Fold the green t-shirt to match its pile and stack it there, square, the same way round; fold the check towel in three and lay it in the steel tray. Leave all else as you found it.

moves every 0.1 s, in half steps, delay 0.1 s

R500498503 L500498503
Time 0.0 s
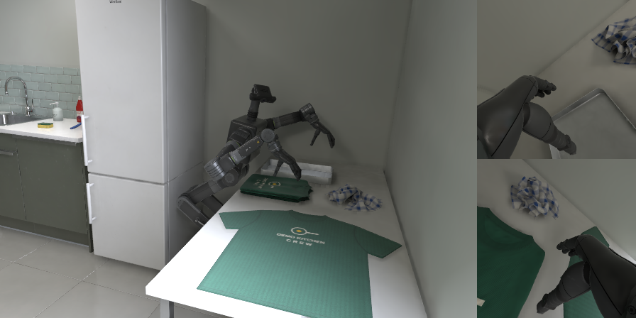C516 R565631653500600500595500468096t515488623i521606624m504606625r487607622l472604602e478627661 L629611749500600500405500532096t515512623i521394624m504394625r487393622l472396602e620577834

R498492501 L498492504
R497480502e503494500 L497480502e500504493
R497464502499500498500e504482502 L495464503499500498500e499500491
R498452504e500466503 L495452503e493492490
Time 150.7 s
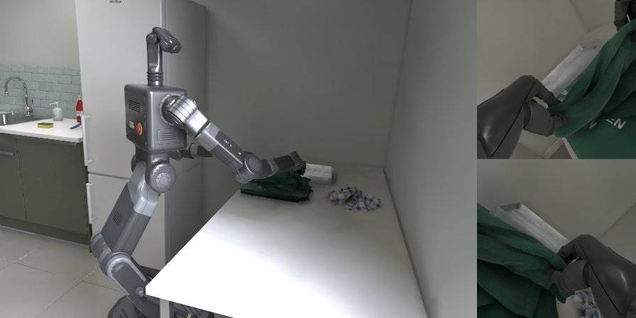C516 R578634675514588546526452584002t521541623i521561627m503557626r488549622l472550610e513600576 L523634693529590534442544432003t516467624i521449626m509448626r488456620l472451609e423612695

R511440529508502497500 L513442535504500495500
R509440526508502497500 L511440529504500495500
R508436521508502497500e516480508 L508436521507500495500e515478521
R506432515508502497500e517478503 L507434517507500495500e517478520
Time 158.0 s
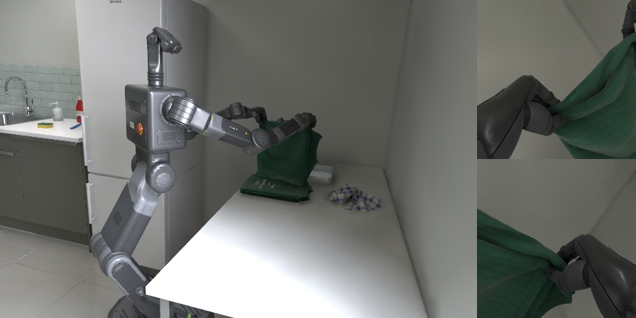C516 R593579704532567567528426561002t521542622i522562627m504557627r488549622l472550610e520578601 L540579727548575546446566448003t515466625i521448626m502448627r489457619l472451609e433589715

R502518520500502500500 L502518520498500501500
R503514518500502500500 L501516519498500501500
R499510513 L501512512
L499504506498500501500
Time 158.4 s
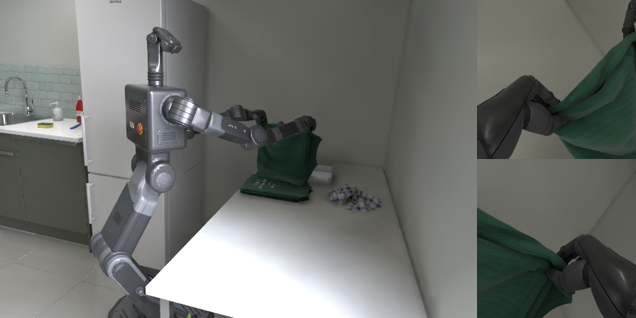C516 R595583709533567567529426560002t521542622i522562627m504557627r488549622l472550610e518575608 L541583732547576545445565447003t515466625i521448626m502449627r489457619l472451609e432589716

hold
R497496495
hold
hold
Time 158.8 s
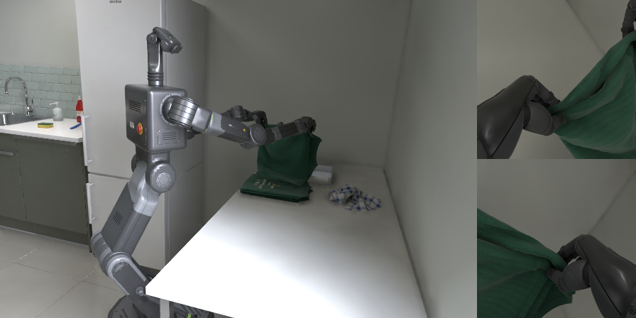C516 R595584710533567567529426560002t521542622i522562627m504557627r488549622l472550610e517574609 L541584733547577544445564447003t515466625i521448626m502449627r489457619l472451609e431589716

hold
L500498497
R497496495
hold
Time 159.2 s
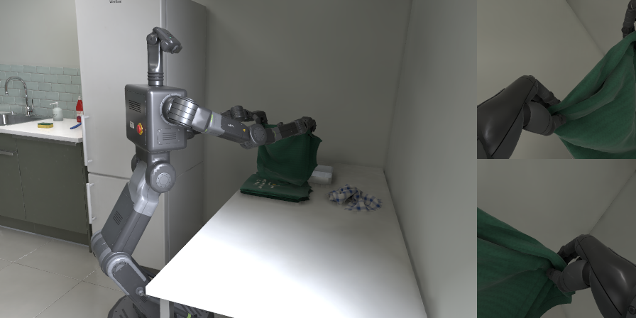C516 R595584710533567567529426560002t521542622i522562627m504557627r488549622l472550610e517574609 L541584733547577544445564447003t515466625i521448626m502449627r489457619l472451609e432589716

hold
hold
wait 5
R494502492498500501500 L495502493
R491508487 L493510487500500503500
